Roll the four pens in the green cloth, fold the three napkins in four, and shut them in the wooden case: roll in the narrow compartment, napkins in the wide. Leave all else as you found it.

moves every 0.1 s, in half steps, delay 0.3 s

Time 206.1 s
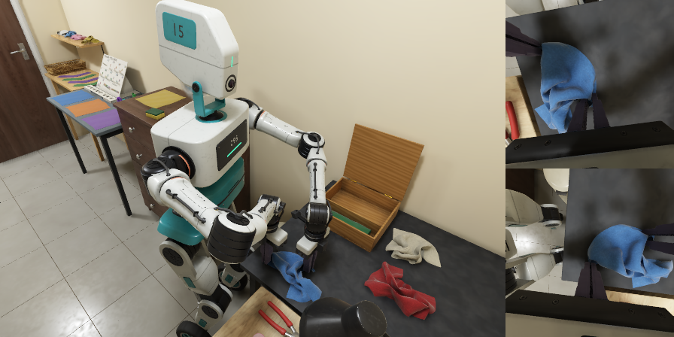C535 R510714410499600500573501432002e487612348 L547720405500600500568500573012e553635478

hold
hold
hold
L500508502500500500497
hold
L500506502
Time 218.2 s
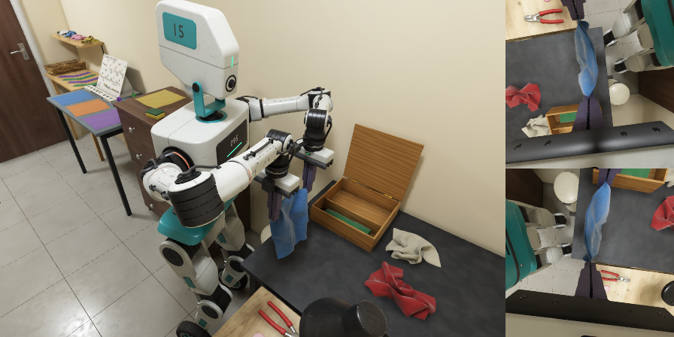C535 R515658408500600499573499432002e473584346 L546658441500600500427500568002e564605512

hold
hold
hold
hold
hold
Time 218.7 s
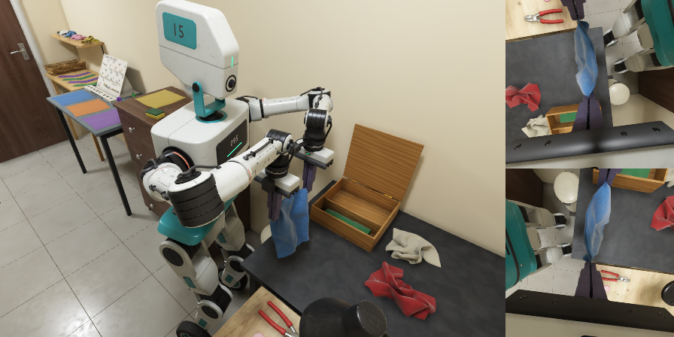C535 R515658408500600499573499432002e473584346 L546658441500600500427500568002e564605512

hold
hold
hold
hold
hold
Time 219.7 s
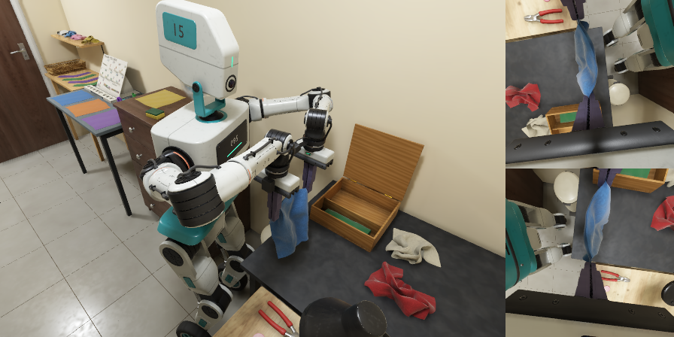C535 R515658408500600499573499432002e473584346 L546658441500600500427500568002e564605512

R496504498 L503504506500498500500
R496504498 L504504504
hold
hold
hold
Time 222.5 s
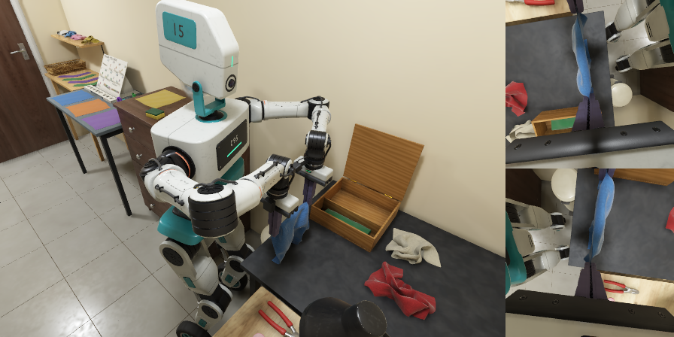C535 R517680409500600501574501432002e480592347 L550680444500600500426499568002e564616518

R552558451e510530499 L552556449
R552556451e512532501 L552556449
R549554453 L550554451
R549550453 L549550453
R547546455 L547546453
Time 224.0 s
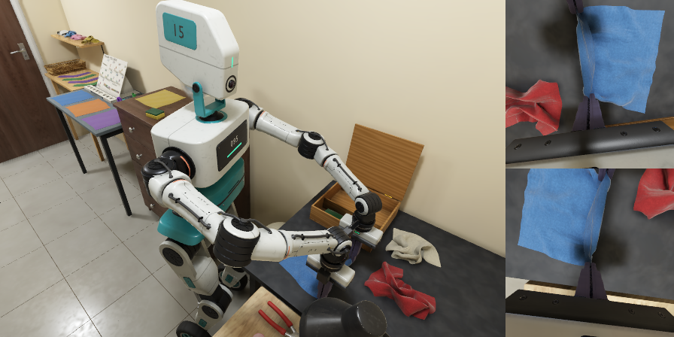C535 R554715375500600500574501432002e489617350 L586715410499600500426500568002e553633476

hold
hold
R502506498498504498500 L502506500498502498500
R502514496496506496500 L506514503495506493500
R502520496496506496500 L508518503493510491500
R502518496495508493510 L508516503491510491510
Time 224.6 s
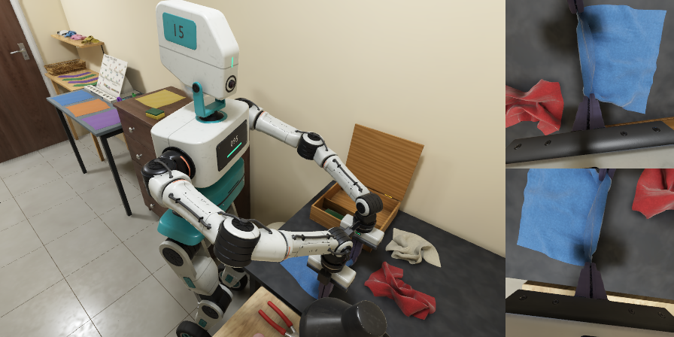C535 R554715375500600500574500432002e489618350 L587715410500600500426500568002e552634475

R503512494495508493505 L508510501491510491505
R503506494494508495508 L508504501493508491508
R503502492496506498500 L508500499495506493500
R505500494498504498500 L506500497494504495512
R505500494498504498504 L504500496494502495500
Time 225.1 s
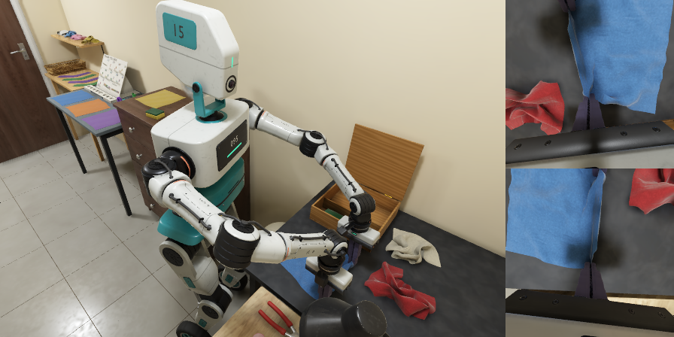C535 R555719374505600496569494428002e489619350 L589718410508599493433510573002e555636483

R504500496498502498500 L502500496496502496500
Le502492500
hold
hold
hold
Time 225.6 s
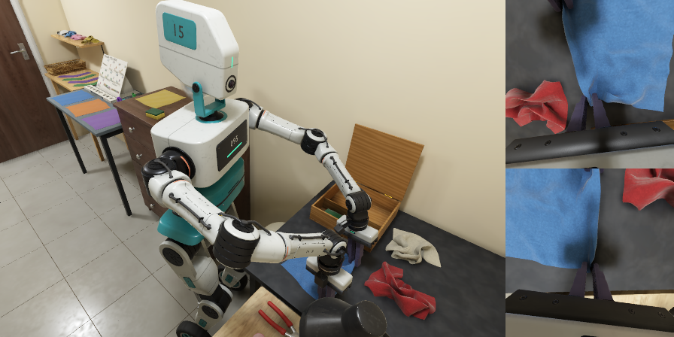C535 R556719372507600494566491425014e489619350 L590718410513598488436517575014e557636487

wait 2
R507502491 L504502496
R512502483500502500500 L509502493498500498500
R517502478 L509502489
R519502476 L511502489498500498500
R519502476500502498500 L511502487498500498500
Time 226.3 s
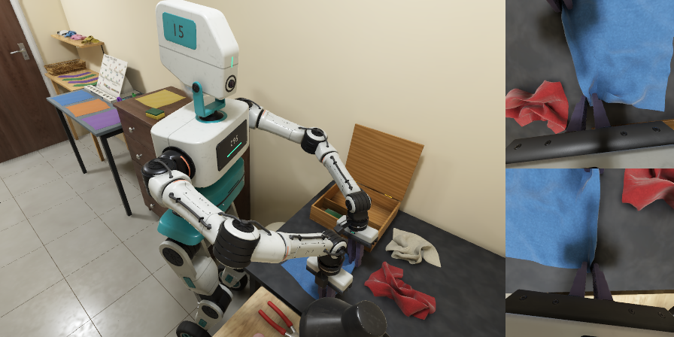C535 R557719371507600494566490425014e489619350 L591718409513598488436517575014e557635486

R519502476 L511502487496500498500
R519502476498502500500 L509502489496500498500
R516502480e511500511 L511502491496500496500
R514502483500502500500 L511502491
R511502487500502500503 L509502495498500496503
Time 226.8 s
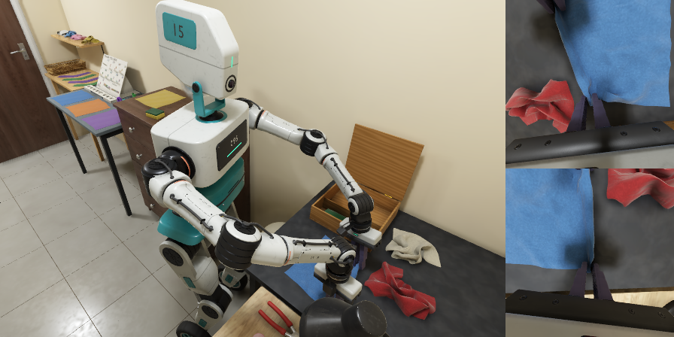C535 R561719365508599494564490424014e490621351 L593718406514598486437520575014e556635483

R507498495500502500500 L506500497
R502494498500502500508 L506496501498500498507
R502480500502500500500 L506484501
R500468500504500502503 L504470502498500500510
R500466502 L502466502
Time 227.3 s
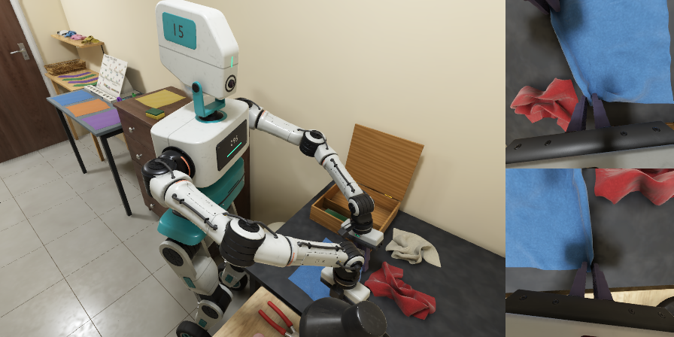C535 R565719361507600493563491423017e492622353 L595718405517597484437523574014e555635483

R500470502502500502500 L500474502
R500482502 L500484500
hold
hold
hold
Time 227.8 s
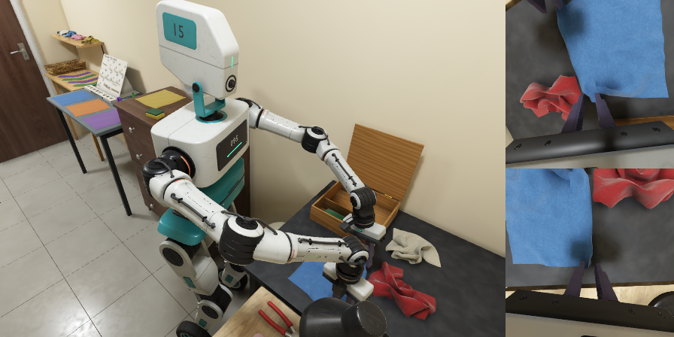C535 R565712362505600495563493423025e492619352 L596712405518597483437524574025e557632485

R490494517502498502500 L491494513504498502500
R480488536 L479488528507498507500
R470484549502496502500 L472486537507496509500
R466486557504494504500e494478495 L465488542509496511500
R461490562505492507500e496480498 L463490546511496513500
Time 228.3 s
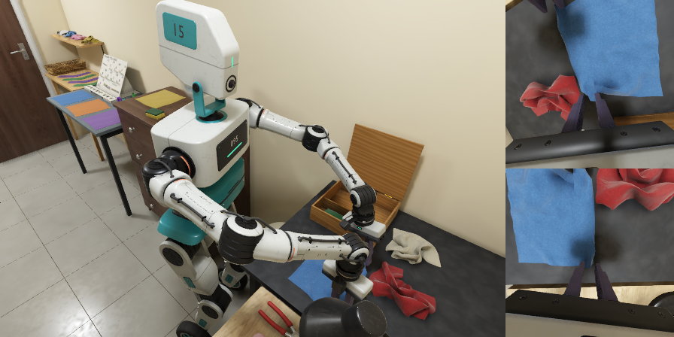C535 R563710364504600496564495423025e491618352 L595710407516597485436522574025e558632486

R457494566505492507500e496486498 L461492548511496513500
R453502565504494504500e498494498 L460500550511494511500
R455506563502496502500e498492498 L463506548509496509500e509496531
R455512559502496502500 L465514544507496509500e507500531
R458518552 L470518539505496507500e505506527
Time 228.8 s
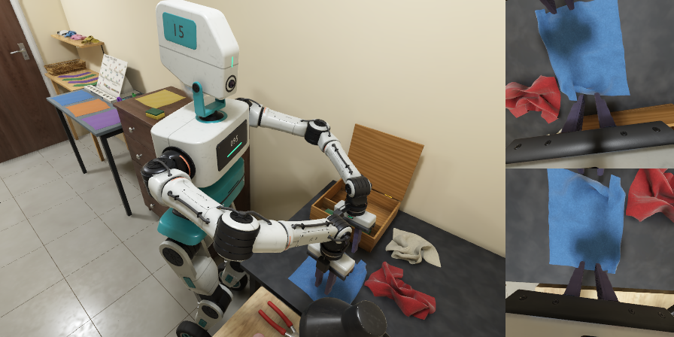C535 R553707380501600500568499427025e489613350 L585707419506600494432509573025e561630494

R463520542500498500500 L474520531506496505500e504506523
R470518535500498500500 L481518524504498504500
R484510520 L491510513
L495504506
hold
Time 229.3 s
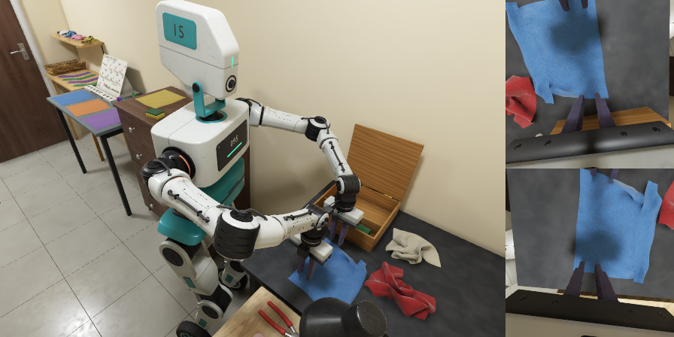C535 R541711394500600500570499429025e489612350 L576711429501600499429501570025e563630502

hold
R492506499500498500503 L495506506500498500503
R486514496500496500507 L489514511500498500507
R484518496502496500500 L487518513500496500500
R486518496500496500508 L487520513
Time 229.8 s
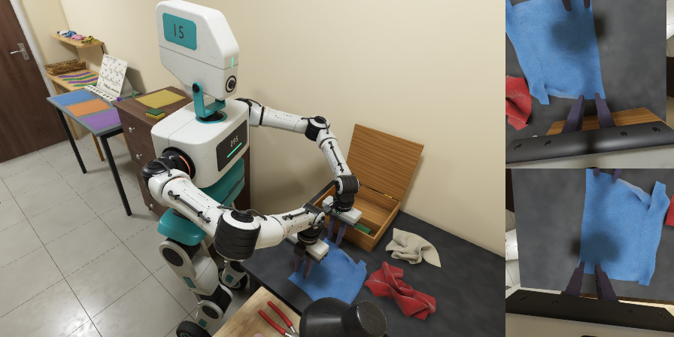C535 R540712396500600500571500429025e490613350 L575712431500600499429500570025e563631504

R490518497 L491520509500498500500
R496518500500498500500 L496518504500498500500
R500516500 L500514500
R500512500 L500512500
R500506500
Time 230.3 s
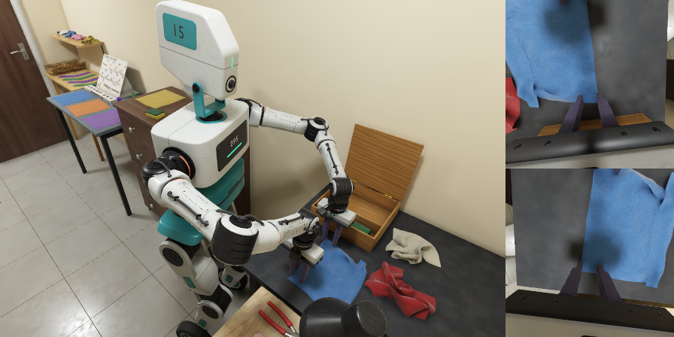C535 R537717395500600500573500432034e488615349 L572717434500600499427500568032e563633507

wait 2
L500500500
R500502500 L500502500
L500506500
R500504500 L500506500
L500508500
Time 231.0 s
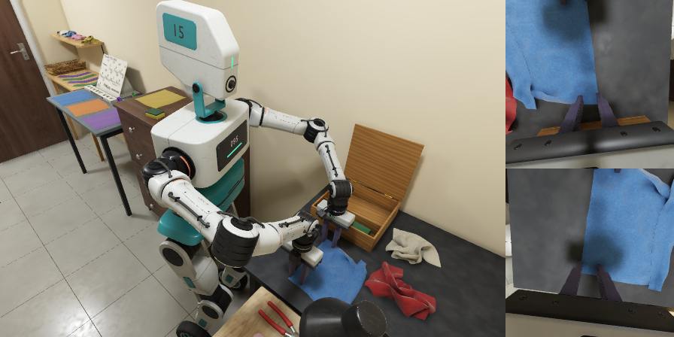C535 R537719395500600500573500432034e489617349 L572719434500600499427500568032e562634506

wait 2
R500504500500500502494 L500508500500500500496
R500506500
L500506500
hold
R500506500502500500500
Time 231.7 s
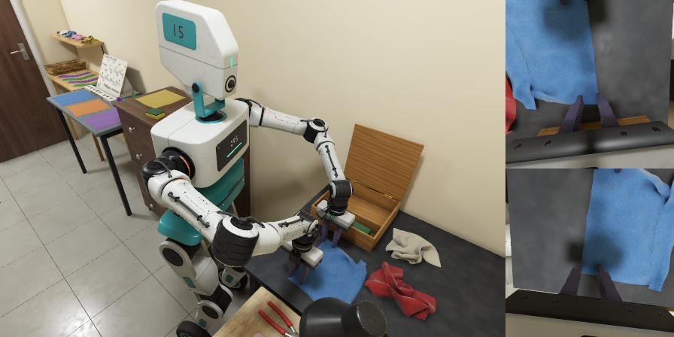C535 R537719395500600500573500432034e489617349 L572720434500600500427500568032e562634506

hold
R498504500500500500496 L500504500500498500496
hold
R498506500 L500506500
hold
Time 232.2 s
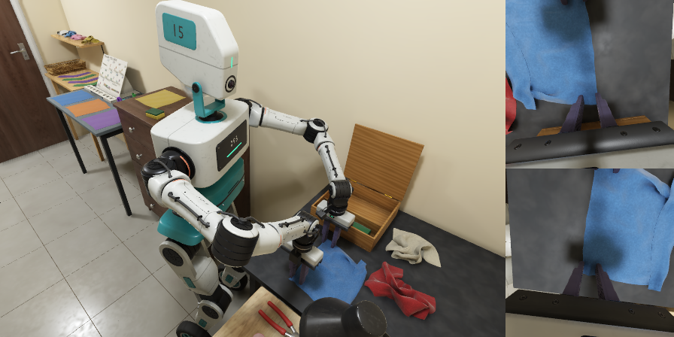C535 R537719395500600500573500432028e489617349 L572720434500600500427500568029e562634506

R498506500502500502496 L500506500500500500495
R498504500
hold
hold
R498506500500500500495 L500506500500500500496
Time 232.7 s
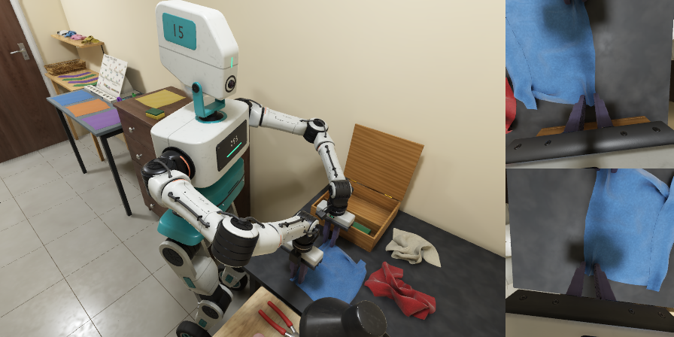C535 R537719395500600500573500432021e489617349 L572720433500600500426501567020e562634506

hold
hold
R498504500
R498504500500500502496 L500506500500500500496
R498506500
hold
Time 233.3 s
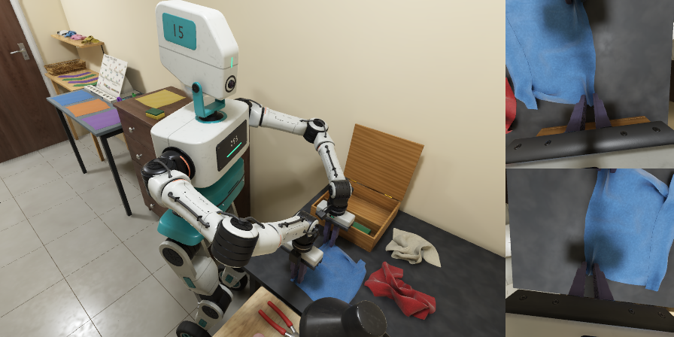C535 R537719395500600500573500432016e489617349 L572720433500600500426501567016e562634506

hold
R500506500502500500497 L500508502500500502496
hold
L500506502
R498508500
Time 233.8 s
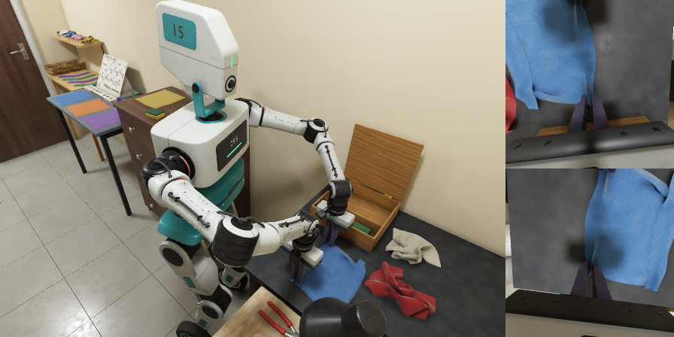C535 R537719395500600500573500432008e489617349 L572720433500600500426501567007e562634506

R498506500500500500497 L500506500502500500497
hold
R498506500500500502505 L500506502500500500505
hold
R498506500500500500495 L500506502500500500495
hold
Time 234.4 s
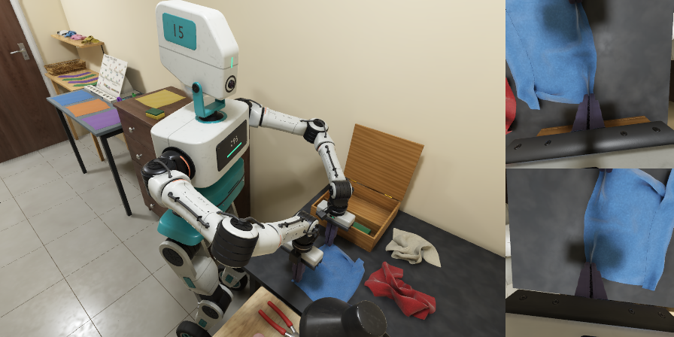C535 R537719395501600500573500432002e489617349 L572720433500600500426500567002e562635506

L500508502
hold
L500506502
R498508500
hold
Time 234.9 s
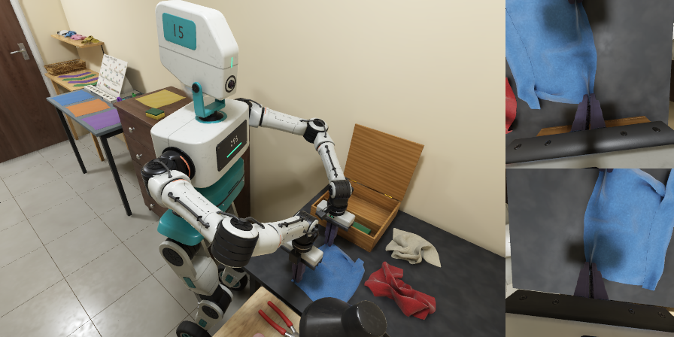C535 R537719395501600500573499432004e489617349 L572720433500600499426501567002e562635506

hold
hold
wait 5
R496488502 L498486504
R494464503502500502500 L497464506502502502500
R493442505 L495440506
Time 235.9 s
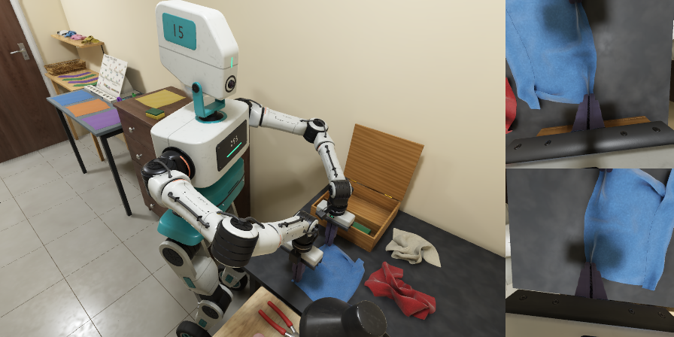C535 R537719395501600500573499432002e489617349 L572720433500600499426501567002e562635506

R491432507500498502500e490456495 L491430509
R487424509 L489424511
R485418512 L487418513
R478414518 L478414516
R474410519 L474410517e504450517
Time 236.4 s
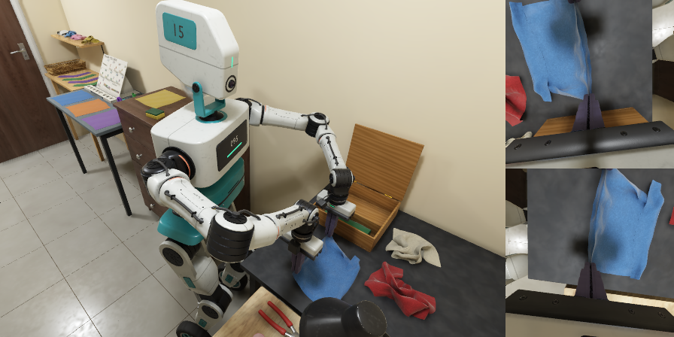C535 R535706396500600500574500432002e486611347 L571706435500600500427500568002e563629509

R472408519 L472408519
R472410519e480450502 L472410519
R474414517e480454502 L472414519
R476418517e481458504 L474418517
R476424515e481462504 L476424514
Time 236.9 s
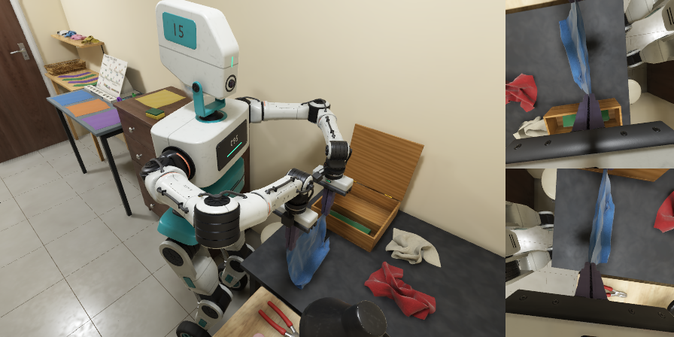C535 R528682401500600500574500432002e481598346 L564682440500600500427500568002e565617515

R478432514e483464506 L479432512
R483442510e487474505 L483442512
R487454509e491480505 L485454510
R491474505 L491474505
R496492502
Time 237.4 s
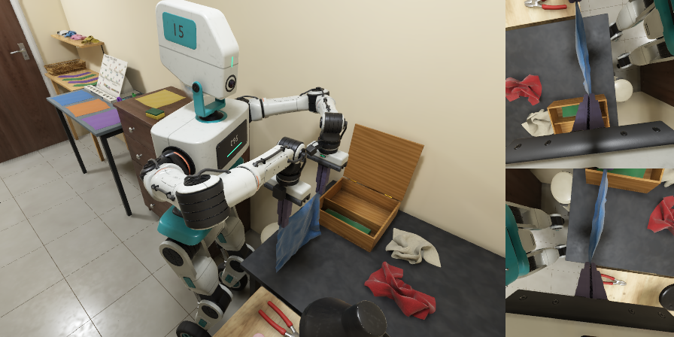C535 R522661405500600500574500432002e476586347 L558661444500600500427500568002e564607518

hold
hold
hold
hold
hold
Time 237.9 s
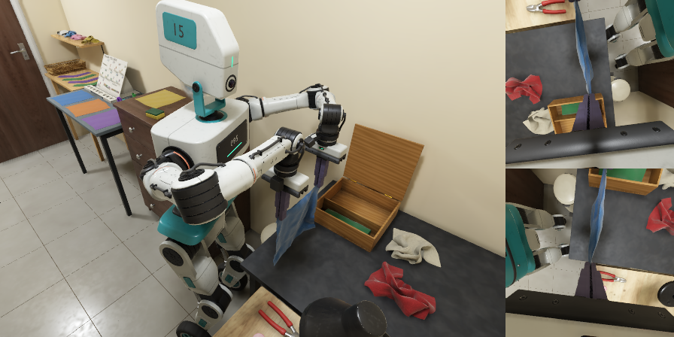C535 R520656406499600500574501432002e474584347 L556656445499600500427499568002e563604518

hold
hold
hold
hold
hold
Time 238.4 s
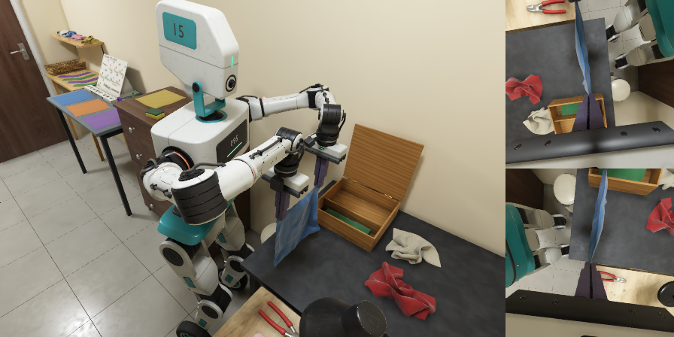C535 R520656406499600500574501432002e474584347 L556656445499600500427499568002e563604518

hold
hold
hold
hold
hold
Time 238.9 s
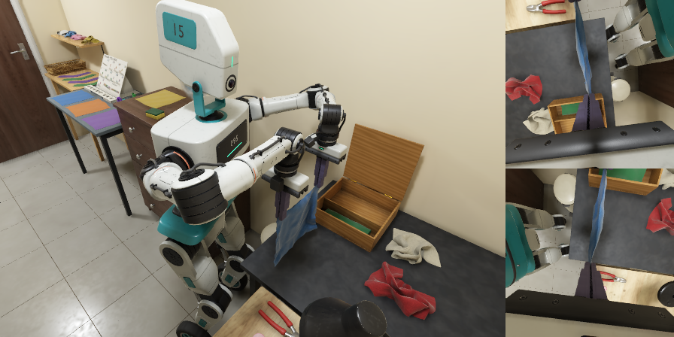C535 R520656406499600500574501432002e474584347 L556656445499600500427499568002e563604518

hold
hold
hold
hold
hold
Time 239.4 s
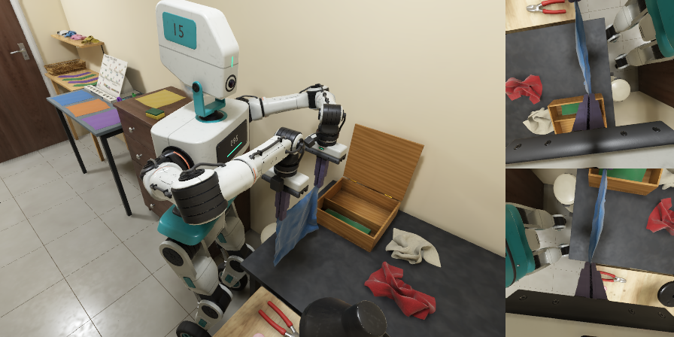C535 R520656406499600500574501432002e474584347 L556656445499600500427499568002e563604518

hold
R479502522 L478500520
R459504542 L457504542
R450506549 L450508549
R453514543500502500500 L455514545
R466524531 L466522533502500500500
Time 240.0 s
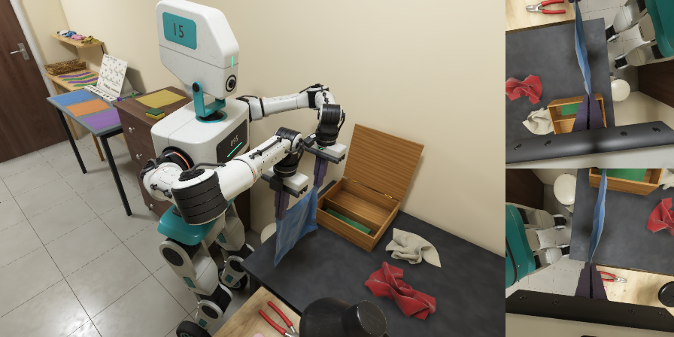C535 R518656408499600501574501432002e474583347 L554656446499600500427499568002e563604519

R480532520500500500500e511500507 L480532518
R498552504e514512502 L496552502
R513568487e517530494 L511570489
R529572471e512540485 L529572473
R541566460e506540485 L543566458
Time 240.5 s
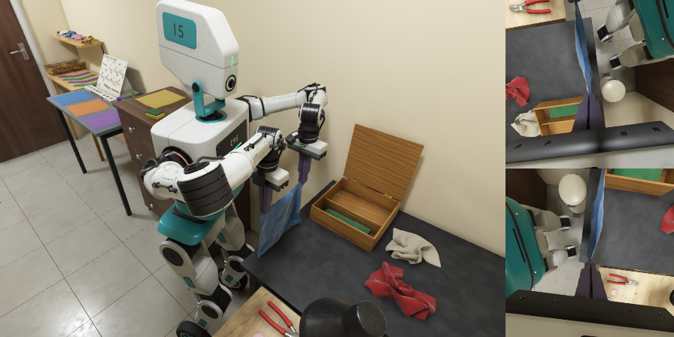C535 R508661417500600500573500432002e477582350 L544661456500600500427500568002e563607527

R550562451e504540484 L552562451
R556560448e504540484 L556560448
R554562448e505540489 L554562448
R552562449e509542493 L552562449
R551560453e509538495 L552560451
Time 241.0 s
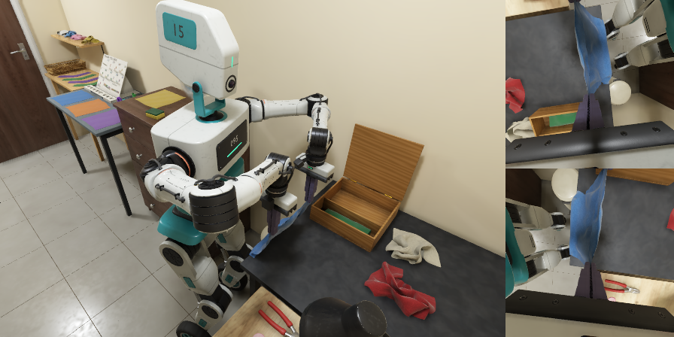C535 R516680410499600500573500432002e480592347 L552679448499600501427499568002e564616522

R549558453e508534497 L552558451
R547554453e508530499 L549556453
R547550455 L547550453
R545548459 L545546455
R543544460 L545542459
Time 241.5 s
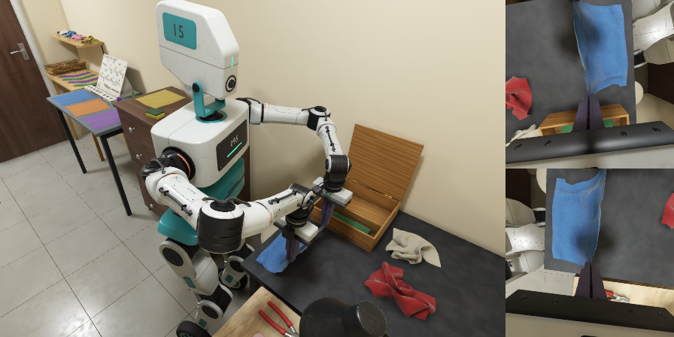C535 R531696396499600500573500432002e483603346 L567696435499600501427499568002e564624509

R540536462500500498500 L543534460
R538528466 L538528462
R536520468 L534520466
R531514473 L529514471
R518506484 L518508484
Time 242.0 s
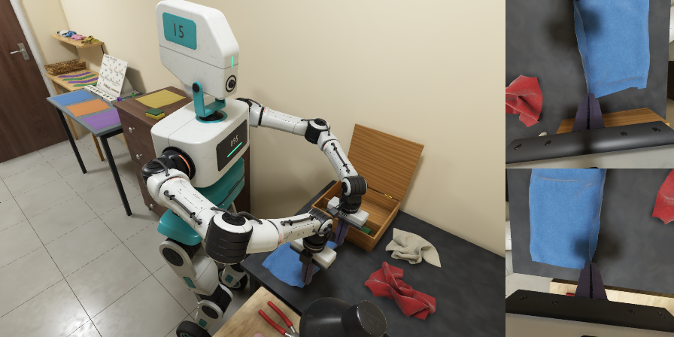C535 R543709385499600500573500432002e486612347 L579709424499600501427499568002e561630495

R505502494
hold
hold
hold
R493480505e496478496 L493478505e509480513
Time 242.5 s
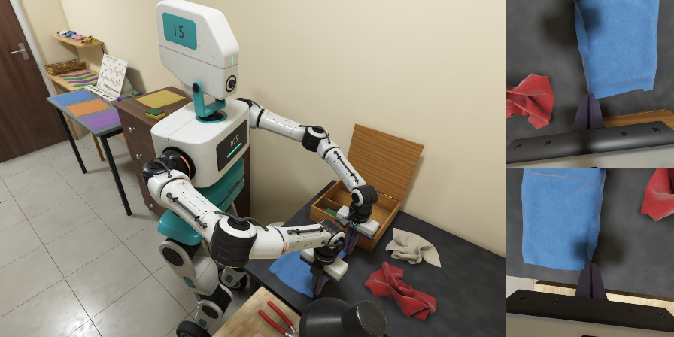C535 R549712379500600500573500432002e488615348 L585712418500600501427500568002e558632487

R487456513 L487456513
R480440520 L480440520
R475436525 L475436523
R471430529 L471428527
R464424532 L464424532
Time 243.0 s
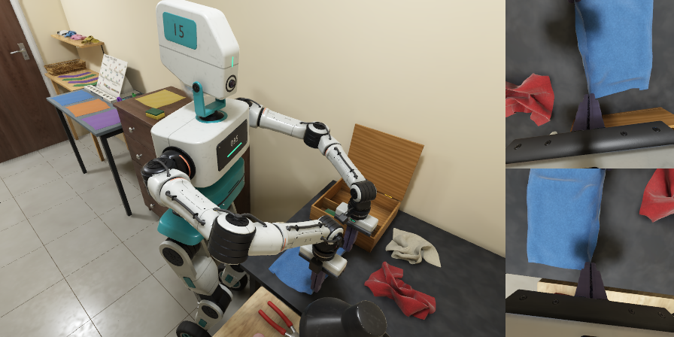C535 R548708380501600500573499432002e487611347 L584707419501600500427500568002e559629489

R460418538e480450498 L460420538
R455416541e478446500 L455416543e511456547
R451418547e480450502 L450418549e507454549
R446424552 L446422552
R442432556 L442432556
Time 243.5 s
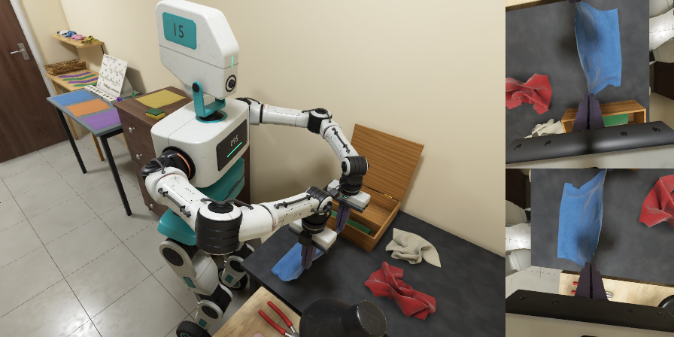C535 R539688388501600500573499432002e481600345 L575688427501600500427501568002e563620502

R439442558 L439442558
R437454559e493464513 L437454559
R437466559e498464518 L437464559
R442482556 L440482556
R448500551 L446498550
